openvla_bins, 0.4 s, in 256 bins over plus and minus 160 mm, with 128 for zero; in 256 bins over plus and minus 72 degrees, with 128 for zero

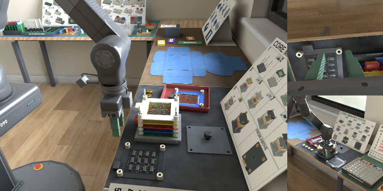R -74 93 668, 4 86 51, 14 -51 85, 38. Base. Camera 1241, -4 -86 -50

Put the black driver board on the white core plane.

122 174 95 128 128 128 88 128 128 128
